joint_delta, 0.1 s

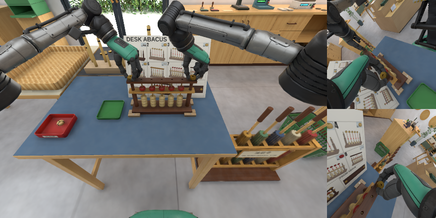R joints 104 15 -90 69 64 -115 124, 602 -115 191, 0 2 -100, 22 -98 -2, 18, tips 14 30 124, 23 61 125, 6 65 126, -11 43 56, -22 42 51. L joints 99 27 -79 51 120 -93 -82, 598 134 192, 1 0 -100, 31 95 1, 18, tips 15 -29 124, 24 -62 125, 7 -62 125, -10 -43 56, -22 -42 51. Torso joints 208. Base. Camera 159 0 475, 68 0 -74, 0 -100 0

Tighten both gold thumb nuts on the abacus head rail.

R500499499501499499500485t501510497i500497499m500492497r500500500l500500500 L500498500496500496497485t499485495i498509497m500507497r500500500l501501501 B500500500
